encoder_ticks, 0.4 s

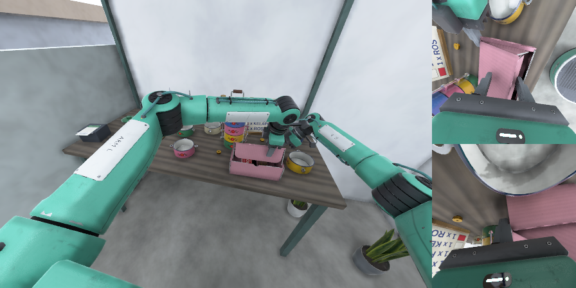R joints 79 23 -73 45 -69 80 -75, 792 -142 68, -3 64 -77, -100 -5 0, 0. L joints 102 2 -98 73 87 -82 -16, 674 -90 147, 28 2 -96, -96 -4 -28, 55. Torso joints 491. Base. Camera 141 19 537, 78 19 -60, 23 -97 0
2946,2306,1223,2565,1265,2956,1197,0,3204,2075,933,2880,3038,1118,1862,55,491,0,0,2048

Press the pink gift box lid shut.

2946,2308,1223,2570,1266,2956,1200,0,3211,2089,895,2969,2943,1167,1958,54,490,0,0,2048
